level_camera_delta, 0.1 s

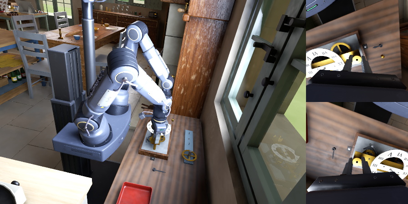R 91 644 739, 0 100 0, -21 0 98, 26. L 131 644 969, 0 100 0, 55 0 83, 26. Base. Camera 750, 6 50 87, 99 -12 0

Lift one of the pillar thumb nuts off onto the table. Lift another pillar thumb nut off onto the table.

R500495500500500500475 L500494500500500500474 B500500500
